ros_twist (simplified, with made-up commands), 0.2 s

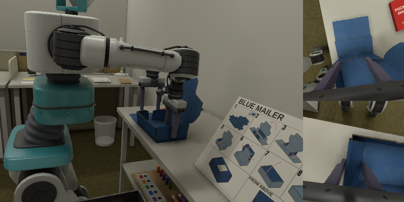R 490 -21 36, -1 3 -100, -2 100 3, 52. L 477 195 86, 1 0 -100, 100 0 1, 82. Base. Camera -11 -870 447, 41 87 -27, 91 -40 8

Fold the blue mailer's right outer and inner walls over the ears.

right_twist: {linear: {x: 0.000, y: -0.013, z: -0.038}, angular: {x: -0.04, y: -0.01, z: 0.00}}
right_gripper: {position: 0.038}
left_twist: {linear: {x: 0.000, y: 0.000, z: 0.000}, angular: {x: 0.00, y: 0.00, z: 0.00}}
left_gripper: {position: 0.082}
cmd_vel: {linear: {x: 0.000, y: 0.000}, angular: {z: 0.00}}
